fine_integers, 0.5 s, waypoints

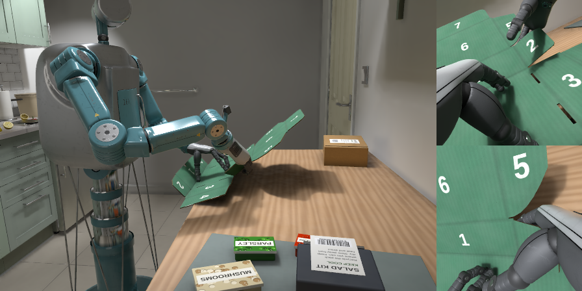R 521 -134 943, -22 85 -49, 80 -13 -58, 85, tips 15 -3 124, 21 99 125, 4 96 125. L 437 -70 876, 32 -39 -86, -92 6 -38, 96, tips 16 10 124, 21 -102 125, 5 -102 125. Base. Camera 585 -1217 1230, -10 97 -21, 99 10 -4
52149,-13361,94255,-17977,-10888,-3574,8527,1491,-252,12415,2058,9914,12504,393,9636,12539,43659,-6998,87583,19722,-22819,8268,9600,1581,967,12361,2096,-10212,12543,546,-10155,12468,0,0,0

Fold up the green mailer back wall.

51409,-13264,93258,-18091,-12147,-5077,8216,1496,-334,12387,2152,9167,12609,389,9650,12540,44041,-6879,86745,19675,-22181,6788,9591,1549,796,12444,2085,-10144,12593,424,-10203,12544,-9,2,-1
